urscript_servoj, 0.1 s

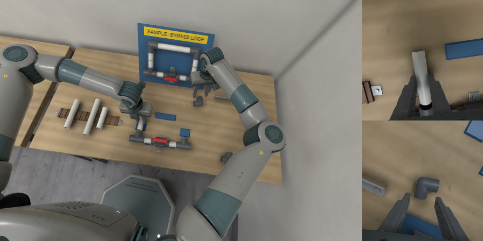R joints 82 36 -81 81 -97 93 22, 701 -253 64, 0 1 -100, -37 93 1, 52. L joints 91 17 -102 111 -93 79 -82, 506 5 25, 0 0 -100, 8 -100 0, 24. Torso joints 657. Base. Camera 232 -206 819, 37 2 -93, 21 -98 6
servoj([1.4360, 0.6267, -1.4077, 1.4115, -1.6893, 1.6311, 0.3909]) # right
rq_move(151) # right
servoj([1.5834, 0.3052, -1.7716, 1.9301, -1.6315, 1.3825, -1.4342]) # left
rq_move(208) # left
set_torso([0.657])
set_base([0.000, 0.000, 0.0000])

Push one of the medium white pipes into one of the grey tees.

servoj([1.4373, 0.6232, -1.4074, 1.3896, -1.6939, 1.6342, 0.4365]) # right
rq_move(255) # left
set_base([0.000, 0.000, 0.0002])
